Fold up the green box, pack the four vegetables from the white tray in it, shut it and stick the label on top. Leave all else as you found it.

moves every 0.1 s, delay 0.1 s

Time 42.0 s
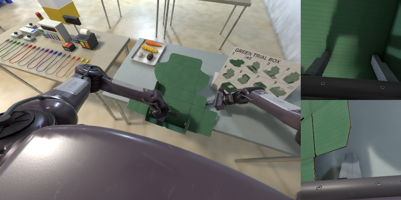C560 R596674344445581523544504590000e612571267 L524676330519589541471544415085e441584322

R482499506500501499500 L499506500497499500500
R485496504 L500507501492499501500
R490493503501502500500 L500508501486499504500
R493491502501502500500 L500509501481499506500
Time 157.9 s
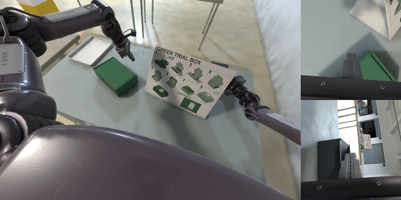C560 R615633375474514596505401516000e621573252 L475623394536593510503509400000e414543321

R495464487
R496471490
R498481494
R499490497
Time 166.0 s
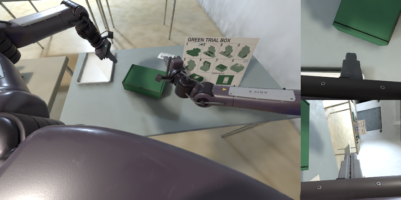C560 R517598367473517595506402519000e606555277 L448622389537593508498510400000e401543312

R454533499
R457533498
R467533498
R479532498
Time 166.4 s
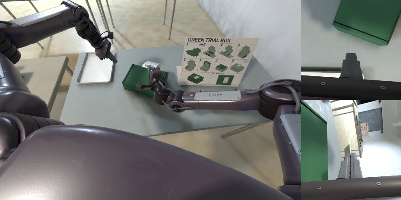C560 R497613367473517595506402520000e587566287 L448622389537593508498510400000e401543312

R491525498e481514502
R498516498e490507501
R501507499
hold
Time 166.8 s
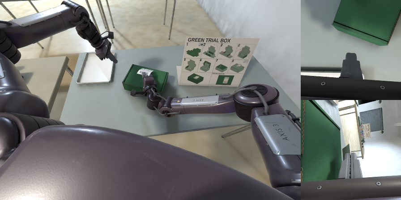C560 R491624367473517595506402519000e578572289 L448622389537593508498510400000e401543312

hold
hold
hold
hold
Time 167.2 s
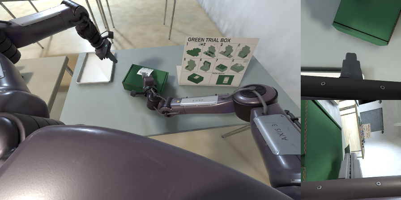C560 R491625367473517595506402520000e577572289 L448622389537593508498510400000e401543312

R503499499 L501498498
hold
hold
hold
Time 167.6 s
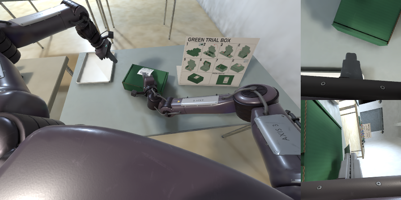C560 R491625367473517595506402520000e578572289 L448622389537593508498510400000e401543312

R501502498 L509500497500502501500
R501505498 L521502496500503503500
R501509498 L538504495499506507500
R500513497 L552505494499508509500e537493525
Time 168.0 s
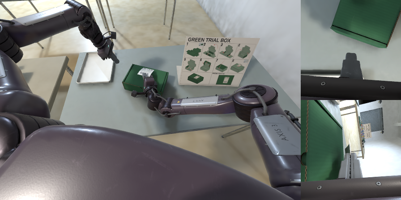C560 R492626367473517595506402520000e578573289 L452623388535593507495509401000e403542313

R500515495 L560506493498509510500e549492528
R500513495 L562507492498509510500
R499511495 L560508492499509510500
R499509496e498511495 L555510493499509509500
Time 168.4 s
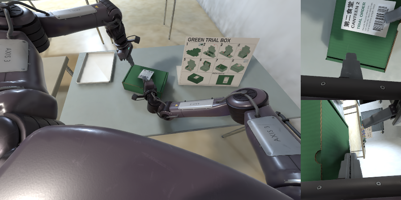C560 R491633366473517595506402520000e575576288 L477626386521598500481504402000e422540324

R499506496e500512494 L541516494499506507500
R501504497500500500500e501510495 L526520495499504504500
L511522497500502502500
L503521498
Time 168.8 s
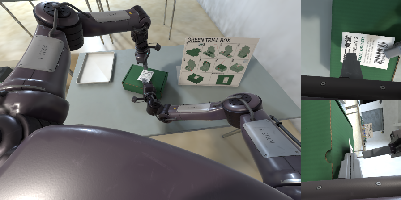C560 R490636365473517595506402520000e573581286 L495633384511599497471500404000e443542330

L500516498
R500499499 L500511499
L500506499
R501500498500500500510 L500507499
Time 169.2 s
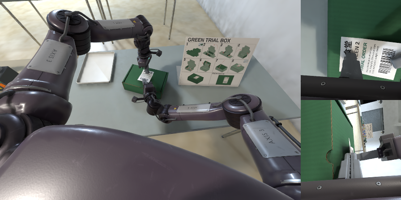C560 R491636365473517595506402520000e574581286 L496640384510599497471500404000e445546330

R500500498500500500509
L500507499
hold
hold
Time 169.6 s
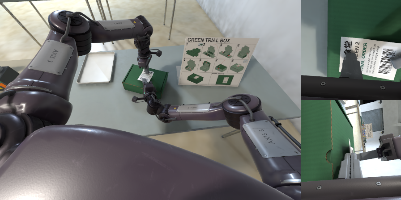C560 R491637366473517595506402519002e574581287 L496640385510599497471500404000e446547331

hold
hold
R500499497
R499498492
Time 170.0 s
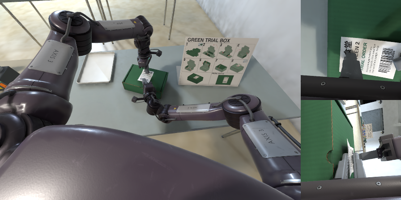C560 R490637366473517595506402520009e574581287 L496640385510599497471500404000e446547331

R496496484e502504498
R494493478500500500540e504507496 L500506498
R495487475500500500540e505502498 L500502498
R497479475500500501540e505493502 L499497496500500500528
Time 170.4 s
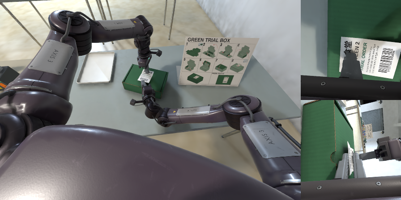C560 R489635359473517595506402520009e575582286 L496640385510599497471500404000e446546331

R501469476500500501540e509484504 L497490489
R504463477500500500540e512480505 L495485480
R504469482501500500540 L492488472
R502480488501500500529 L491496468
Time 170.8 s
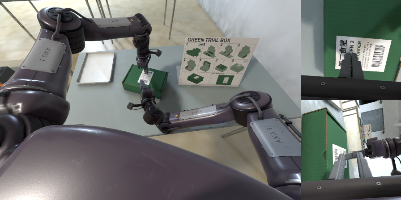C560 R489623348472518594506402521031e578576287 L495637380510599497471500404009e439544329

R502490495 L493504476
L496510486
L499512494e501503501
L501510497
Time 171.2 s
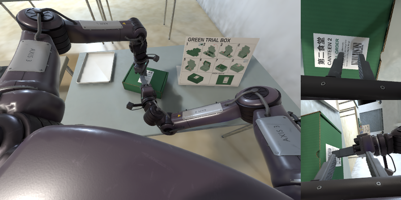C560 R490617346472518594506402520060e580573288 L492638371510599498471501404028e431544328

L501507498
R500500497 L500506498
L500506498499501500500
hold
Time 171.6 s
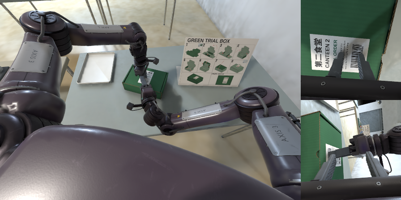C560 R490618346472517595506402520060e579574288 L492641371510599498471501404028e431546329

hold
L500505498
L500500498
L500493498
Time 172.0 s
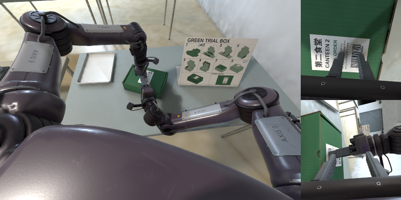C560 R490618346472517595506402520060e579574288 L492641371510599498470501405028e431546329

L498479499
L495467500500499499532
L485467504501497497500
L472473509501495495500
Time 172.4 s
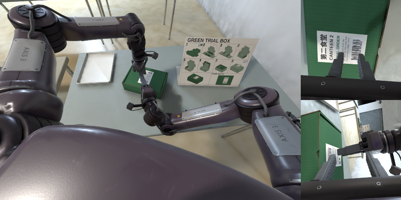C560 R489618346472518594506402520060e579573288 L490632371511599498471501404028e428542327

L460479515501493493500
L453482520501492491500e466498483
L451484520501492491500e469499482
L452483520502491491500e473502483
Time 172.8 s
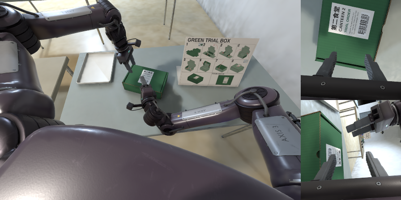C560 R490618346472518594506402520060e579573288 L474624377521598501481505402056e414540320

L454484519502491491500e478503485
L457486517502493492500e484502488
L468489512501495495500
L480492508501496497500
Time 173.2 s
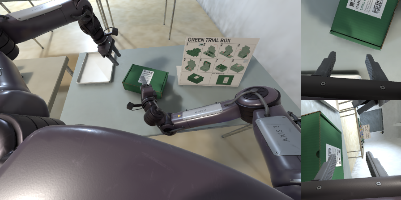C560 R490617346472518595506402520060e580573288 L454617386534594507494509401060e402540312

L492496503
L499498499500499499500
L501499498
hold
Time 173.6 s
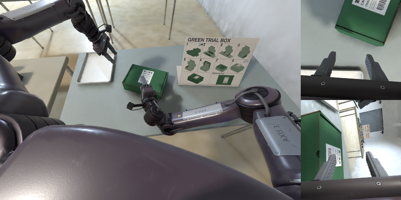C560 R490617346472518595506402520060e580573288 L448615389537593508498510400060e401540311

hold
hold
R500499498
hold
hold
R500500498
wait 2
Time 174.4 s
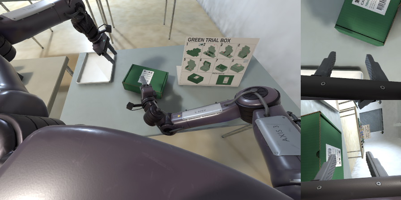C560 R490617346472518595506402520060e580573288 L448615389537593508498510400060e401540311

hold
hold
hold
hold
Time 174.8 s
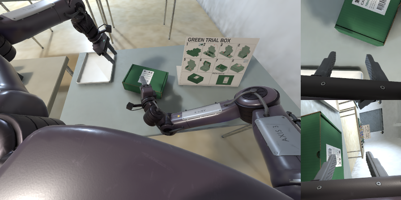C560 R490618346472518594506402520060e580573288 L448615389537593508498510400060e401540311

hold
hold
hold
hold
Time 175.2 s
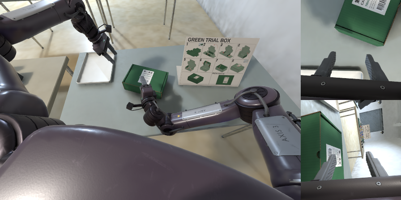C560 R490618346472518594506402520060e580573288 L448615389537593508498510400060e401540311

done
